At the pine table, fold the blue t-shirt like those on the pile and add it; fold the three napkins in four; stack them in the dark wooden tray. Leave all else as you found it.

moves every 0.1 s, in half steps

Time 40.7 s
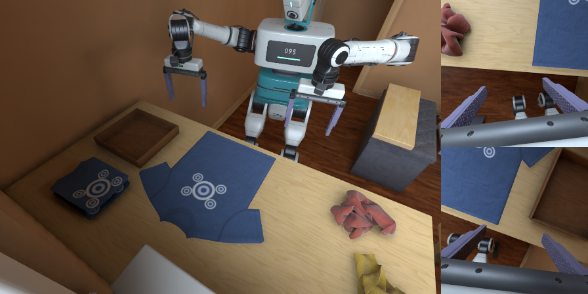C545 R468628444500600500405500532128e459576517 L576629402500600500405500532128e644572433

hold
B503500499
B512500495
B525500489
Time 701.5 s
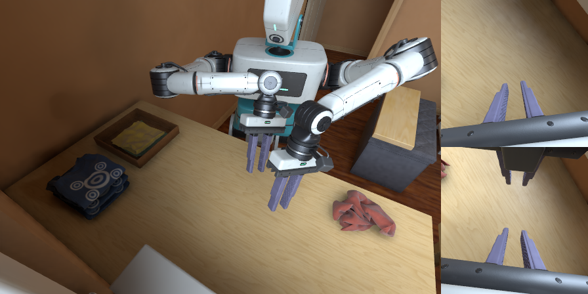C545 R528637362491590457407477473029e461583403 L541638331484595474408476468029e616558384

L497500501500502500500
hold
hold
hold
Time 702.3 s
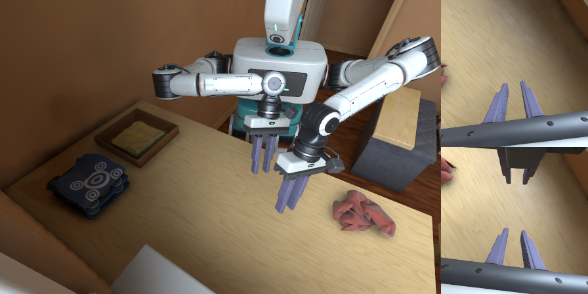C545 R533638361494590458407479470029e463583401 L546639330487596475411478460029e618558385

R540508492503494495500 L555504486508470498500
R542508493501494494500 L555504486508470498500
R544506494502494492500 L556506484508472498500
R542506493504494493503 L556506484509472496500e522514493
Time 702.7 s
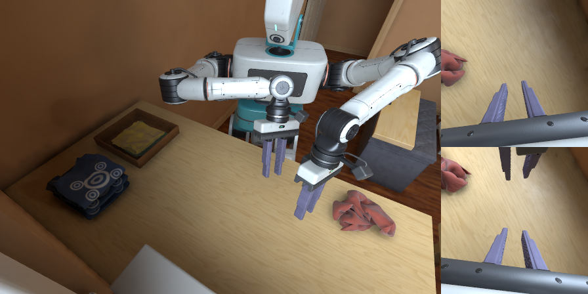C545 R542639360500591460407485466033e468585398 L559640327494598479422482440033e622559385

R541508495504494493500 L558506485509470496500e524520490
R541508495502494492500 L556506484506470497504e524522490
R542508493501494494500 L555506486506472497500e520518492
R542508493503494495500 L557506487509472496505e516514495
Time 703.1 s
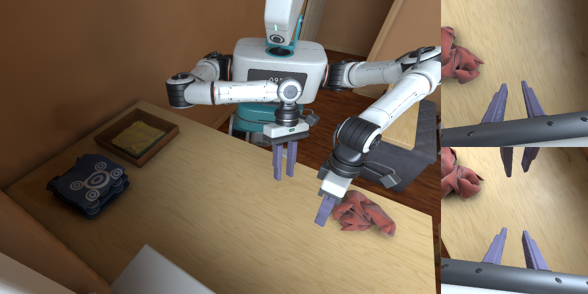C545 R551641359506592462408490461036e473587396 L571641324500599484438488423037e627563383

R542508493504494493500 L558504485509470496500e518520492
R542508493502494492503 L556506484509470496500e518522492
R542508493501494494500 L555506486508472498500
R541506495503494495504 L554504488506472497500
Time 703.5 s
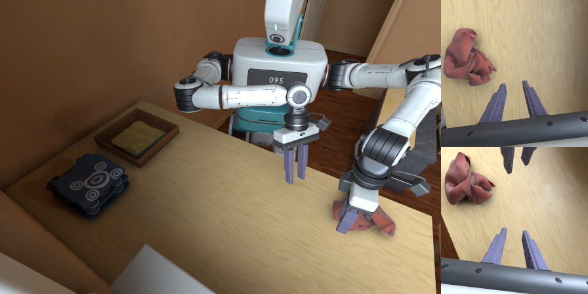C545 R561643357512593464410495457036e479589394 L584642321505600492457495410038e631567381

R534506496503496495500 L547504489506476497503e509516496
R527506496501496494500 L537504490506480497500e507524490
R522504496 L527504492504486497500
R515502497501498498500 L519500494501490498500
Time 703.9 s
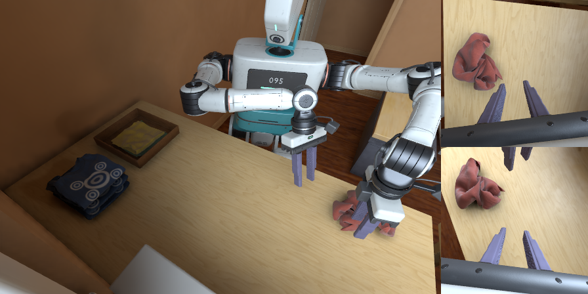C545 R568644356517593466411499454040e483591393 L593643319508600497471499404041e633571380

R507500499 L510500498
L503500499
hold
hold
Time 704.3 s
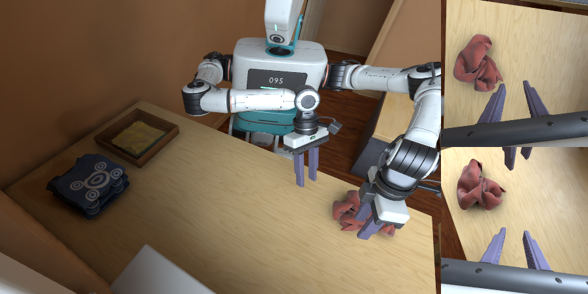C545 R569644356517593467411500454040e484591393 L594643318509600497474500404041e634571380

R492500507500502500500 L505502503499502497500
R483498518500504500500 L514504508496506491497
R472496531500508500500 L525508513492510485500
R464494542503510499497 L532510517491512479500
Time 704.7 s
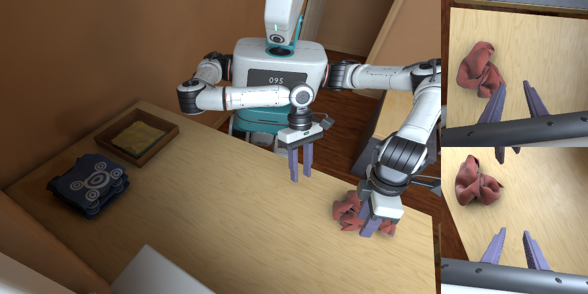C545 R564644361516593466409500458040e480590394 L598644321517598493468498405040e635569381

R459494546503510499500 L535510519490514476500e519492510
R459494546502510501500 L537510520490514476500e523500508
R462494546504512502500 L537510520490512476500e520498509
R459494546504512502500 L537510520490514476497e519500508
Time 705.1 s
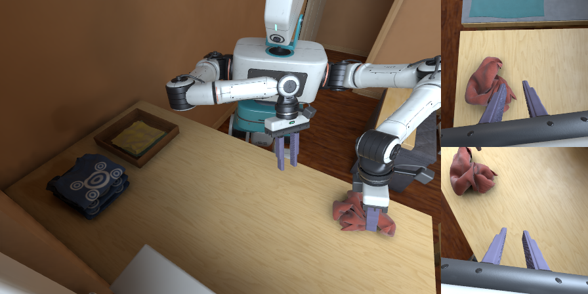C545 R555642372513593466406500466037e473589396 L606646325533593482458498409035e640568384

R459494546504510502500 L537510520490514476500e522508505
R460494545502510501500 L535510519492512477500e521512502
R468494539502510501500 L530510516492510480500e514506503
R471496532504508502497 L524508515493510483500
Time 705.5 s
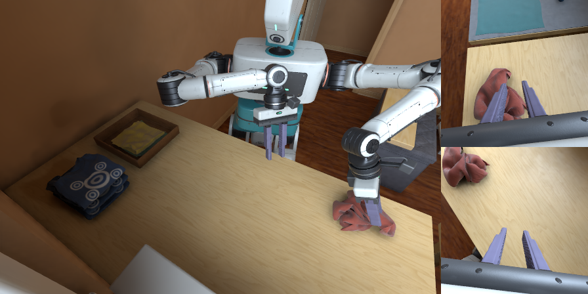C545 R547641380510593466404500472037e466587399 L613648329544586473450499413035e644570385

R479498523502506501500 L518504509495508488500
R487498516 L512502507498504492500
R494500508 L507502504
R497500501502500501500
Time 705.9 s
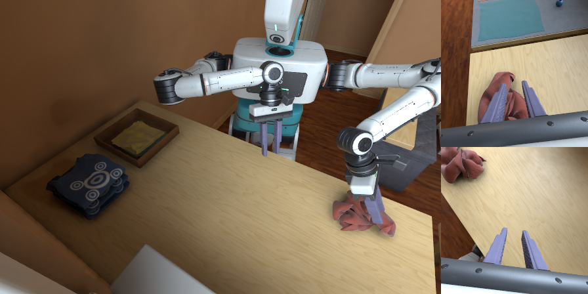C545 R544640384509594466403500475034e464587400 L615649330549582469446500416035e645569385

R500500500 L500500500500500500500
L500500500
hold
hold
L496500498501496503500
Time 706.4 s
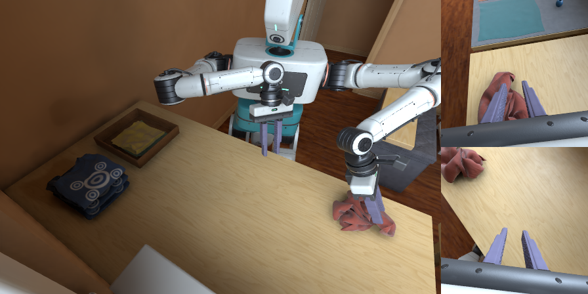C545 R544640384509594467403500475034e464587400 L615649330549582469446500416035e645569385

L490500497502490505500
L482500495502482508500
L477500492503476511503
L477502492505474512500
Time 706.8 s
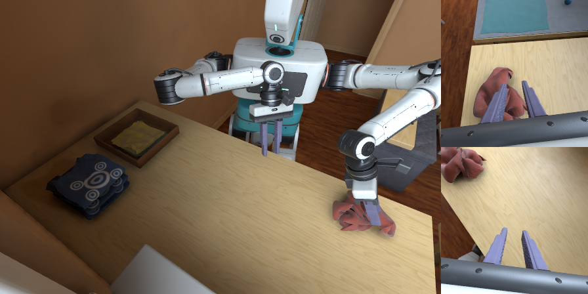C545 R544640384509594467403500475034e464587400 L612649329547585477458499409035e641570383

L477500492504474514500
L477500492502472513500
L479500493503472511500
L480502494505474512500
